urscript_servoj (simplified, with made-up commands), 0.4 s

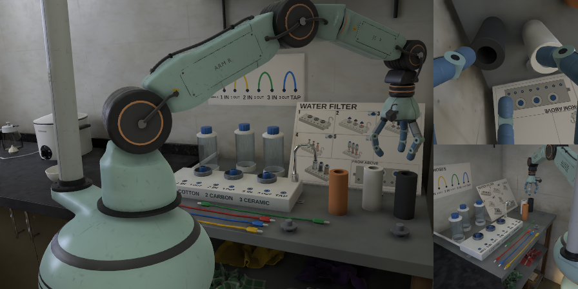R joints 23 55 52 2 69 -90, 619 -261 187, 1 0 -100, 40 92 1, 67, tips 0 -41 146, 36 21 147, -36 20 147. Torso joints 318. Base. Camera -372 -605 495, 66 70 -27, 71 -70 -6
servoj([0.4005, 0.9644, 0.9003, 0.0383, 1.2044, -1.5750])
rq_move(135)
set_thumb([0.000, -0.041, 0.146])
set_index([0.036, 0.021, 0.147])
set_middle([-0.036, 0.020, 0.147])
set_torso([0.318])
set_base([0.000, 0.000, 0.0000])

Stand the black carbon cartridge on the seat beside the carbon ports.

servoj([0.4251, 1.0518, 0.7884, 0.0290, 1.2232, -1.5870])
set_thumb([0.000, -0.042, 0.146])
set_middle([-0.036, 0.021, 0.146])
set_base([0.000, 0.000, 0.0003])
